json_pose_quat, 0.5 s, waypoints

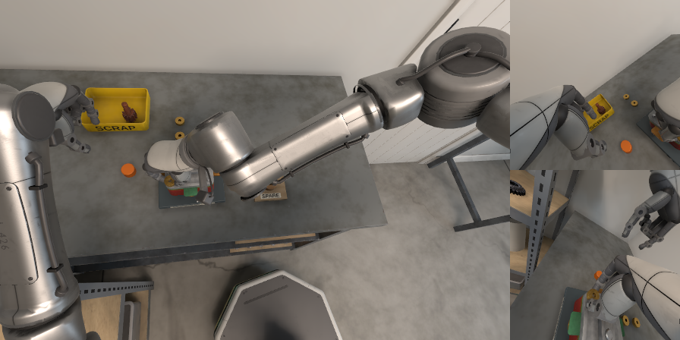R 558 241 951, -1 -1 -100, 51 86 -1, 6, tips 17 38 132, 16 72 134, 7 47 71, -11 45 62. L 656 361 1049, -2 -10 -99, -94 33 -1, 29, tips 13 -20 134, 16 -82 136, 7 -47 80, -11 -44 71. Base. Camera 329 208 1506, 33 -26 -91, -33 -93 15
{"right": {"position": [0.558, 0.241, 0.951], "rotation": [0.003, -0.264, -0.965, 0.006], "gripper": 0.006, "thumb": [0.017, 0.038, 0.132], "index": [0.016, 0.072, 0.134], "middle": [0.007, 0.047, 0.071], "ring": [-0.011, 0.045, 0.062]}, "left": {"position": [0.656, 0.361, 1.049], "rotation": [0.039, 0.577, -0.815, 0.034], "gripper": 0.029, "thumb": [0.013, -0.020, 0.134], "index": [0.016, -0.082, 0.136], "middle": [0.007, -0.047, 0.080], "ring": [-0.011, -0.044, 0.071]}, "base": [0.000, 0.000, 0.000]}

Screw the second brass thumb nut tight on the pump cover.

{"right": {"position": [0.559, 0.245, 0.953], "rotation": [0.003, -0.425, -0.905, 0.000], "gripper": 0.000, "thumb": [0.024, 0.087, 0.100], "index": [0.030, 0.014, 0.094], "middle": [0.007, 0.048, 0.068], "ring": [-0.011, 0.046, 0.061]}, "left": {"position": [0.656, 0.362, 1.049], "rotation": [0.039, 0.578, -0.815, 0.034], "thumb": [0.014, -0.019, 0.134], "ring": [-0.011, -0.044, 0.070]}}
